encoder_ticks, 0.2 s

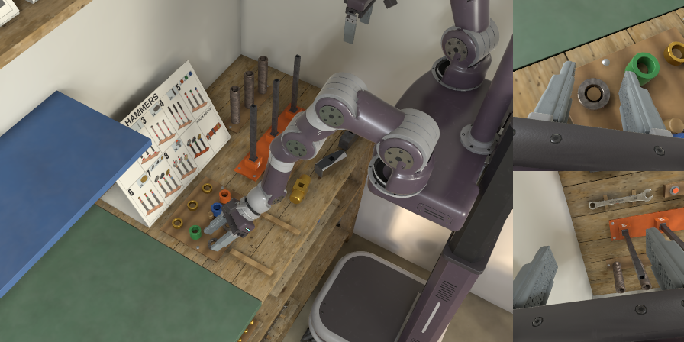R joints 16 21 5 122 0 32 -16, 379 -280 392, 0 0 -100, 0 100 0, 94. L joints 3 75 66 29 -122 46 -10, 466 348 45, 46 64 -62, 81 -58 0, 48. Torso joints 889. Base. Camera -85 1026 1452, 32 -53 -79, -85 -53 1
2230,2284,2110,3436,2049,2411,1865,94,2084,2906,2801,2378,658,2573,1937,48,889,0,0,2048

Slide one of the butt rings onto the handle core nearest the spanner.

2230,2284,2110,3436,2049,2411,1865,94,2083,2965,2765,2351,662,2570,1932,48,889,0,0,2048
